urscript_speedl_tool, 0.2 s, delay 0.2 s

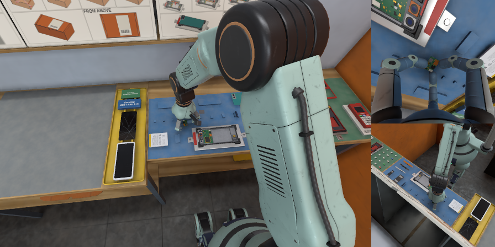R -7 649 408, 0 100 -1, -100 0 -9, 24, tips 0 -21 132, 17 10 132, -18 10 132. Base. Camera 1488, 0 85 53, 100 0 0

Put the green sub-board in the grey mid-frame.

speedl(in_tool([0.062, -0.221, -0.014, -0.01, -0.01, 0.03]), a=5)
rq_move(238)
set_thumb([0.000, 0.000, 0.000])
set_index([0.000, 0.000, 0.000])
set_middle([0.000, 0.000, 0.000])
set_base([0.000, 0.000, 0.00])
